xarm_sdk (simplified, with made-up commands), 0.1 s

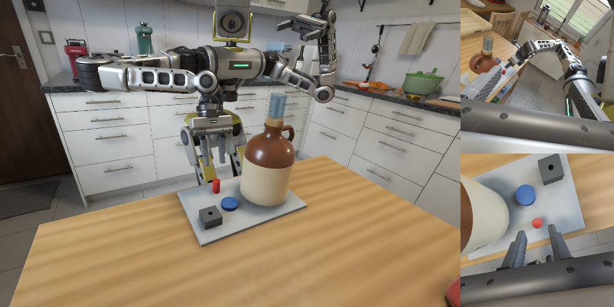R 385 -301 107, 35 -9 -93, -25 -97 0, 36. L 272 86 447, 5 -96 -27, -96 -11 24, 110. Camera 803 -584 397, -69 56 -47, 60 80 6
right.set_servo_cartesian([384.6, -301.3, 107.3, -179.8, -21.5, -14.8])
right.set_gripper_position(276)
left.set_servo_cartesian([272.5, 85.8, 446.8, 138.5, -68.7, -43.7])
left.set_gripper_position(850)

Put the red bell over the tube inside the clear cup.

right.set_servo_cartesian([386.8, -301.1, 103.3, -179.8, -21.4, -14.8])
left.set_servo_cartesian([272.7, 85.6, 446.8, 138.5, -68.7, -43.8])
